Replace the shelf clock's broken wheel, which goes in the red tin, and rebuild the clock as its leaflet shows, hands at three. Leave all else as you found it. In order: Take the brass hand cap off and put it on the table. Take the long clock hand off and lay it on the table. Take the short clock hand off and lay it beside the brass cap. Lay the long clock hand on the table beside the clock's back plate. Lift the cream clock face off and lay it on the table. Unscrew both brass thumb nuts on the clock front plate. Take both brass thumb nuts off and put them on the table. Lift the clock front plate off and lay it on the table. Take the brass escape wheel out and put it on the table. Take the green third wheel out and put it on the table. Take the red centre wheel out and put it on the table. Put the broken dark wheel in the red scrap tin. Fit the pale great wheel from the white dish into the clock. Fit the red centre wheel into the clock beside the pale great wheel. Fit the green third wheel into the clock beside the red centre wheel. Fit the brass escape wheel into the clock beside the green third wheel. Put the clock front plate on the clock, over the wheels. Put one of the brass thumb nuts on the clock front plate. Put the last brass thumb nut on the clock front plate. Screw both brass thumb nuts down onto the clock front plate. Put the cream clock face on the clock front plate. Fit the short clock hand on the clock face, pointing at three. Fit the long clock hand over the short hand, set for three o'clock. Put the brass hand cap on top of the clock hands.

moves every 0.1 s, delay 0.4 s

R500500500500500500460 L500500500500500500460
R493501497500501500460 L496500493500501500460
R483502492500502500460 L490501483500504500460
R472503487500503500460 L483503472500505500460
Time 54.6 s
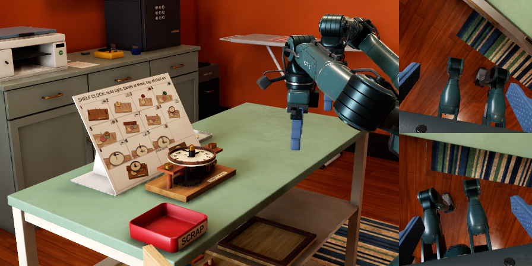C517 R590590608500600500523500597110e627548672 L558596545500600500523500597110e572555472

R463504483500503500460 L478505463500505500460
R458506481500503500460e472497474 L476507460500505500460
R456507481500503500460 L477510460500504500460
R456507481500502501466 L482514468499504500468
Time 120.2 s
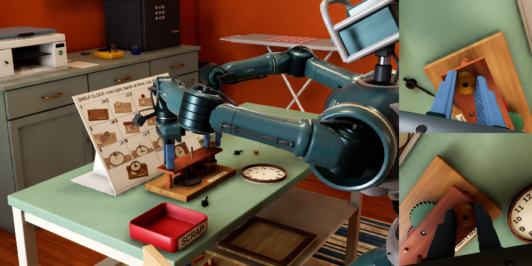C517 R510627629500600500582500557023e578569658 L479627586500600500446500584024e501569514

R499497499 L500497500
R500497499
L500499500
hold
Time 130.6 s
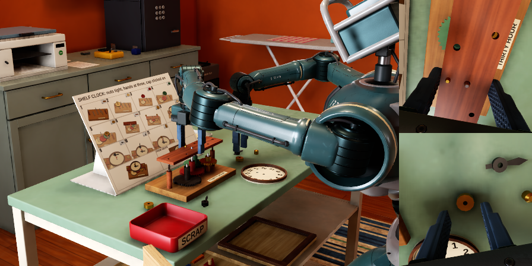C517 R533638651500600500556500583039e604576674 L495618607500600500580500440060e507571533

R485475482 L529518457e489506459
R479474473500501499500 L528523459e492508463
R474475468 L527527460e494510466
R472479465500501500500 L526531463e495513469
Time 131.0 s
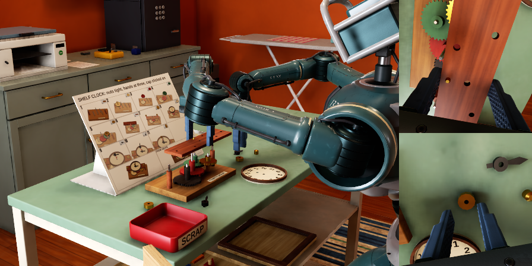C517 R531633649500600500556500583031e602574673 L505617592499600500580501440060e502568517

R472483463 L523535468e496515474
R471488463500501501500 L519536473500500499500e498516481
R471495464500502500500 L512531483
R473503467 L506524492
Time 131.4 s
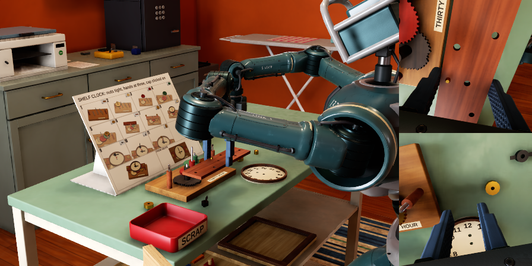C517 R520622636501600500557500582031e589568666 L517628575499600500580501440060e499572502

R483513478500501501500 L502514497
R493519490
R498513498
R500505500
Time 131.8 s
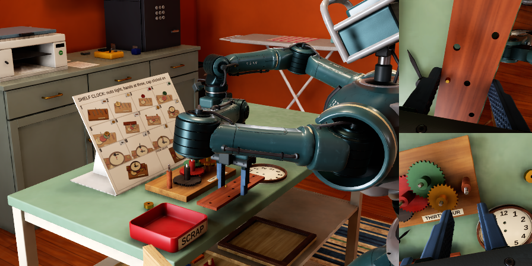C517 R509619621501600500559499581031e574567653 L522641567500600500580500441060e498579496

R500500500500500500500
hold
R500500500
R500502500 L500501500
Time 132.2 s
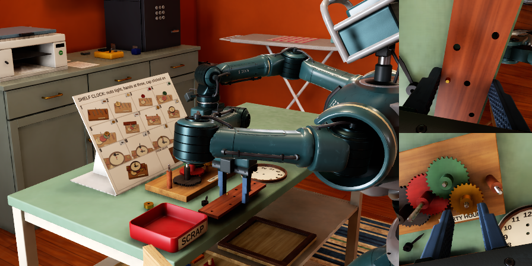C517 R506625617500600500560500580031e572569652 L522643566500600500580500441060e498579496

R501511501 L500506500
R501520502 L500512500
R501521501 L500512500
R501516500 L500509500
R500508500 L500505500
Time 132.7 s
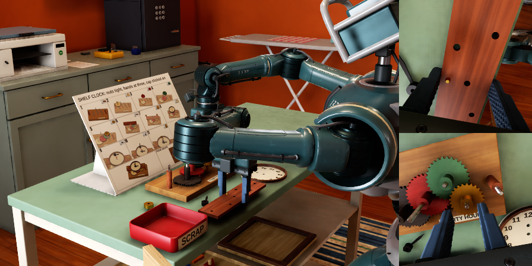C517 R506626617500600500560500580031e572570652 L522644566500600500580500441060e498580496

hold
hold
R500500500500500500469 L500501500500500499517
hold
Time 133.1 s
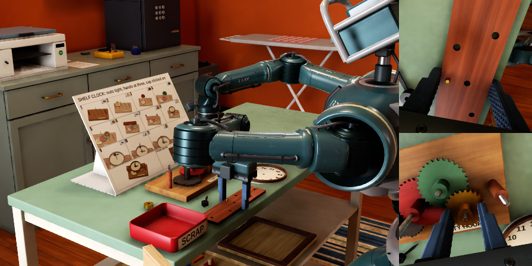C517 R506634618500600500560500580031e572574653 L522648566499600500580500441060e498582497

hold
hold
R500498500 L500498500
R500489500 L500487500
